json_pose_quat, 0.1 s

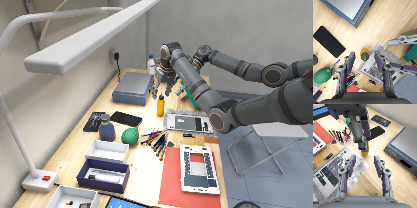R 636 94 878, 2 77 -64, 100 -2 0, 53. L 640 172 873, 24 -3 -97, -14 -99 0, 56. Camera 21 672 1344, 66 -51 -55, -59 -81 4
{"right": {"position": [0.636, 0.094, 0.878], "rotation": [0.297, -0.648, -0.633, -0.303], "gripper": 0.053}, "left": {"position": [0.640, 0.172, 0.873], "rotation": [0.008, 0.990, -0.069, 0.123], "gripper": 0.056}}

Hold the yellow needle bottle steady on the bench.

{"right": {"position": [0.638, 0.118, 0.873], "rotation": [0.297, -0.646, -0.634, -0.303]}, "left": {"position": [0.639, 0.173, 0.897], "rotation": [0.001, 0.990, -0.139, 0.022], "gripper": 0.042}}
